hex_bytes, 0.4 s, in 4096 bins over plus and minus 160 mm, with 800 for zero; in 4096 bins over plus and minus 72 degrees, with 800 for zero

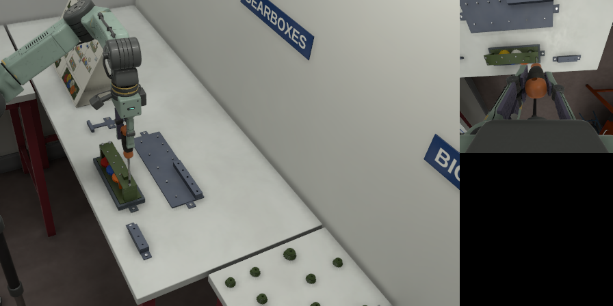R -184 872 1029, 0 100 0, 43 0 -90, 31. Base. Camera 1921, 6 66 75, 100 -9 0

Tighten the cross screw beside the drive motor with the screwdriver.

7F57F083280280045FFCA800800800
